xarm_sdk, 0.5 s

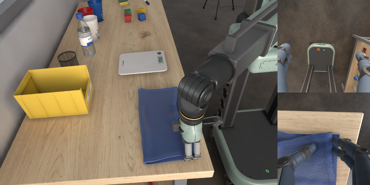R 428 -596 922, -6 0 -100, 100 8 -6, 31, tips 0 -25 145, 12 24 147, -12 24 147. L 586 -24 1100, 0 0 -100, 0 -100 0, 126, tips 0 75 145, 12 -74 147, -12 -74 147. Camera 790 -702 1486, -74 -4 -67, 3 100 -9
right.set_servo_cartesian([428.4, -596.2, 921.7, -176.7, 0.0, 94.4])
right.set_gripper_position(210)
right.move_thumb(0.0, -24.5, 145.5)
right.move_index(11.5, 23.6, 146.8)
right.move_middle(-11.5, 23.7, 146.9)
left.set_servo_cartesian([586.1, -23.9, 1100.0, -179.9, -0.1, -0.1])
left.set_gripper_position(850)
left.move_thumb(0.0, 75.2, 145.4)
left.move_index(11.5, -74.1, 146.5)
left.move_middle(-11.5, -74.1, 146.5)

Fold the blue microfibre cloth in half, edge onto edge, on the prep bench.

right.set_servo_cartesian([425.8, -596.9, 920.3, -176.7, -0.1, 93.9])
right.set_gripper_position(137)
right.move_thumb(0.0, -19.5, 145.5)
right.move_index(11.5, 17.6, 146.9)
right.move_middle(-11.5, 17.7, 146.9)
left.set_servo_cartesian([586.0, -24.0, 1100.0, -180.0, -0.1, 0.0])
